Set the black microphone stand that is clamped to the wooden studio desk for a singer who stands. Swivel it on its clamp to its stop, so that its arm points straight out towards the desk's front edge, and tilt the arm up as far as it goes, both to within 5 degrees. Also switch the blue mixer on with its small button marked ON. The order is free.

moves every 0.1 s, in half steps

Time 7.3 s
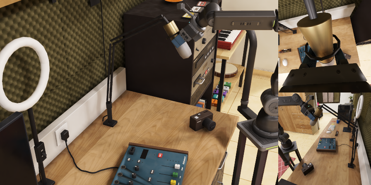C530 R539638591438573530544500590050

hold
R499488502
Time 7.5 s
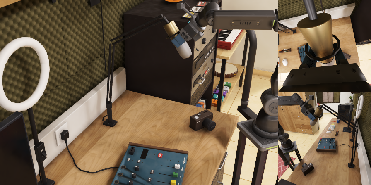C530 R539638591438573530544500590050

R500490500503500504500
R500498500503500504530
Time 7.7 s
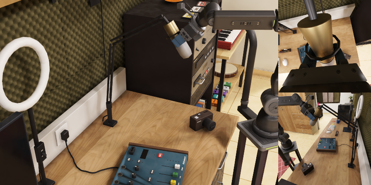C530 R539638591437572530544500590050

R500500500
hold
